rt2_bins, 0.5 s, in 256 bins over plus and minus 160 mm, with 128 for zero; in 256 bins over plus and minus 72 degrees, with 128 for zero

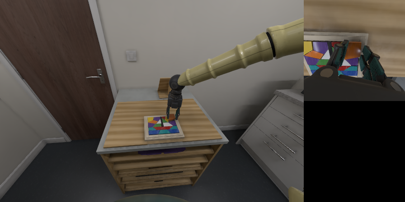R 632 -130 70, 0 -1 -100, -17 -99 1, 42. Base. Camera 138 0 531, 82 1 -58, 1 -100 0

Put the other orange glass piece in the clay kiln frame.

0 125 130 121 128 128 128 181 128 128 128
